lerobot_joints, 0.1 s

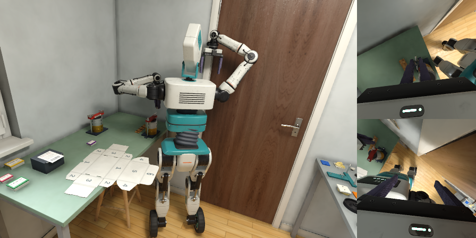R joints 2 145 55 99 -19 111 -126, 221 -190 1343, 0 0 -100, 0 -100 0, 128. L joints 78 52 -67 129 89 -98 28, 364 175 1004, 9 -10 -99, -73 -68 0, 17. Torso joints 392. Base. Camera -1255 322 1566, 91 -19 -38, -17 -98 9
{"right_j1.pos": 1.6, "right_j2.pos": 144.5, "right_j3.pos": 55.4, "right_j4.pos": 99.4, "right_j5.pos": -19.1, "right_j6.pos": 110.7, "right_j7.pos": -125.9, "right_grip.pos": 100, "left_j1.pos": 77.9, "left_j2.pos": 52.5, "left_j3.pos": -66.8, "left_j4.pos": 129.5, "left_j5.pos": 89.2, "left_j6.pos": -98.3, "left_j7.pos": 28.1, "left_grip.pos": 14, "t1.pos": 391.6, "forward.pos": 0.0, "left.pos": 0.0, "turn_left.pos": 0.0}

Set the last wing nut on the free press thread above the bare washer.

{"right_j1.pos": 1.6, "right_j2.pos": 144.5, "right_j3.pos": 55.4, "right_j4.pos": 99.4, "right_j5.pos": -19.1, "right_j6.pos": 110.7, "right_j7.pos": -125.9, "right_grip.pos": 100, "left_j1.pos": 77.8, "left_j2.pos": 52.5, "left_j3.pos": -66.8, "left_j4.pos": 129.4, "left_j5.pos": 89.2, "left_j6.pos": -98.3, "left_j7.pos": 28.0, "left_grip.pos": 7, "t1.pos": 391.6, "forward.pos": -0.3, "left.pos": 0.0, "turn_left.pos": 0.1}
